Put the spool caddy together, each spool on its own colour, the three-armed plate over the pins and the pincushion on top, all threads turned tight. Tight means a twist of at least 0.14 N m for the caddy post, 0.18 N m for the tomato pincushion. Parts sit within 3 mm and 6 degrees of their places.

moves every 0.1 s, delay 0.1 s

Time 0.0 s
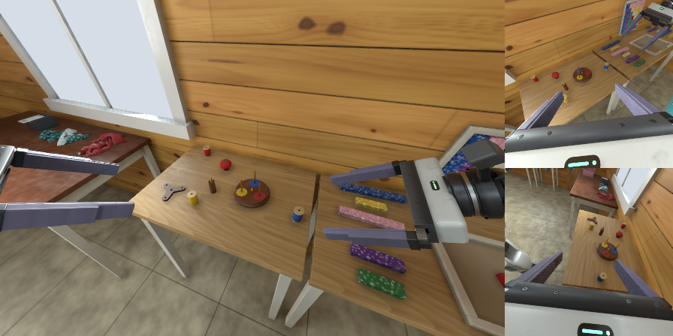C540 R545576307428559537537488592128e623584232 L443560303562560551566496425128e376578230

hold
B502500494
B507500479
L501500501 B513500461
R502501501 B516499450
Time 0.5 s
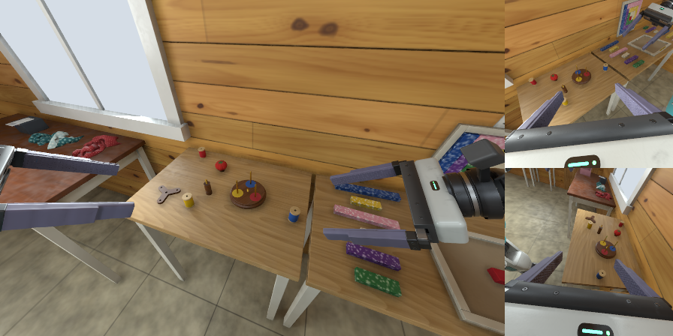C540 R545576307429559537537488592128e622584234 L443560303562560551566496425128e376579228

B517499448
B514499456
B509500471
hold
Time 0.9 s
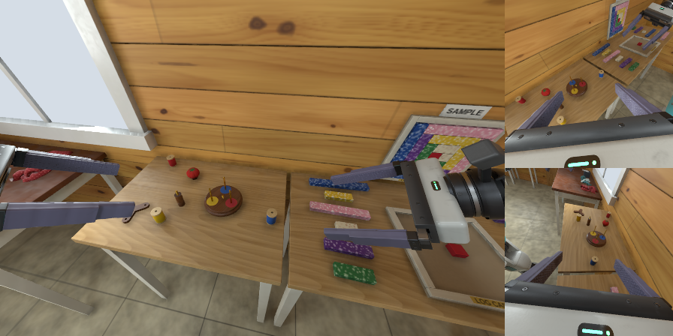C540 R545576307428559537537488592128e622584232 L443560303562560550566496425128e375578228

R498499499
L499500499
hold
L500500500
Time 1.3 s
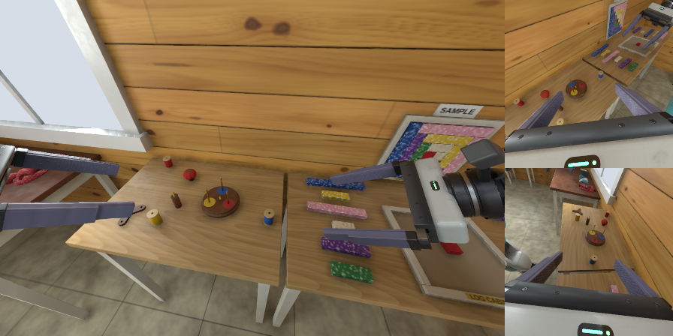C540 R545576307428559537537488592128e623584232 L443560303562560551566496425128e376578231

hold
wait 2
R494506506500500500492 L497510501499498499496
R486512513499499501475 L493522503497497498487
R478519520499498502500 L489534506496495497500
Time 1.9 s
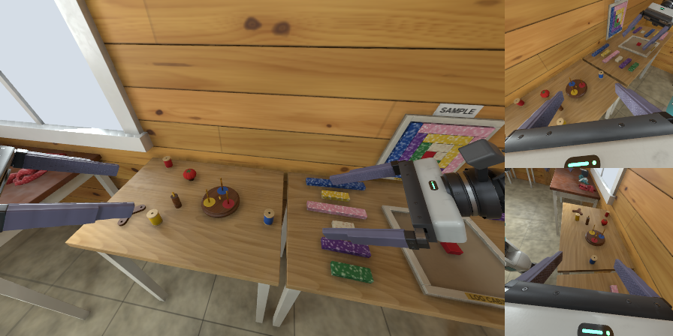C540 R544577308428559537537488592128e622584233 L443561303562560551566495425128e377580229

R473525526499498502463 L487543509495493496476
R469527529499498502500 L487547513494492496500
R468528530498498502482 L487547518493491496490
R468529531498498502500 L488543523493491495500
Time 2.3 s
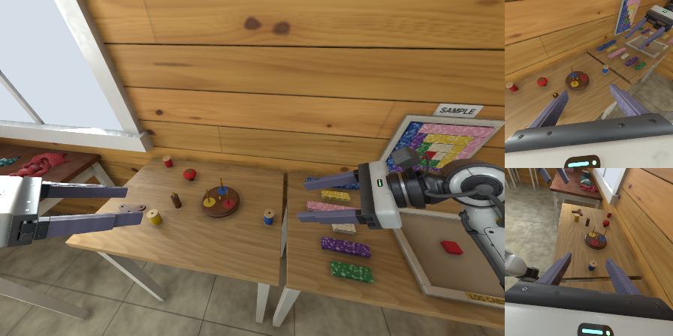C540 R532587318425558533534491594085e613590242 L438579307561560552572486432104e385590219

R468529530499498502482 L490539525493491496494
R468528530499498502500 L493531524492492500500e492494508
R469528531499499502482 L495524521491493504494
R469529531499499502500 L495519520489495508500
